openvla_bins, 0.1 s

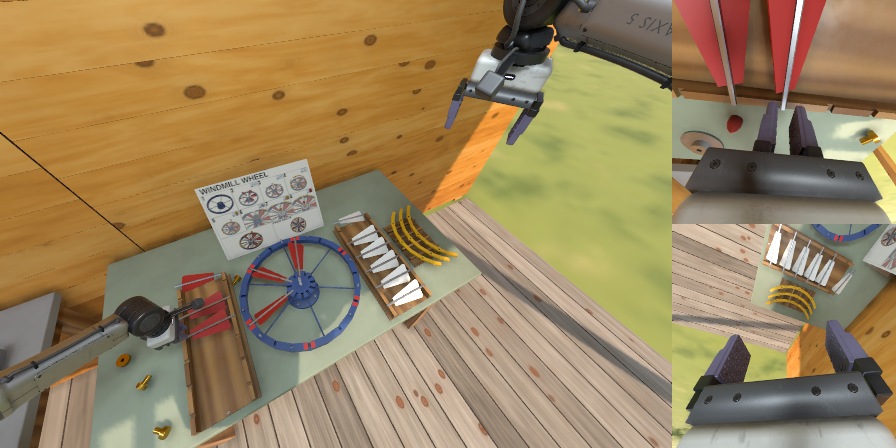R 260 -176 415, 0 62 78, -86 -39 32, 94. L -469 328 693, 1 62 78, 41 71 -57, 18. Base. Head -3 52. Camera 821, 0 -62 -78

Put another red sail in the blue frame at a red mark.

128 128 128 128 128 128 255 127 128 128 128 128 126 49 128 128 128 128 128
